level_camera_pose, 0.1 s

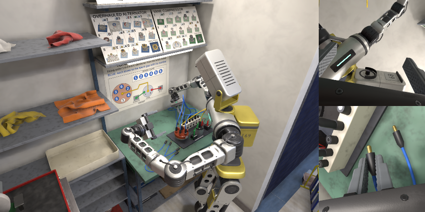R 185 952 1453, 35 83 -44, -91 42 6, 14. L -5 631 875, 72 13 68, -39 -74 55, 110. Base. Camera 1043, 0 52 86, 100 1 0
R546738613535583456409542506014 L499658469572513568461426555110 B500500500

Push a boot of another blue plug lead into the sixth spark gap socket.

R549737617534583456418549529000
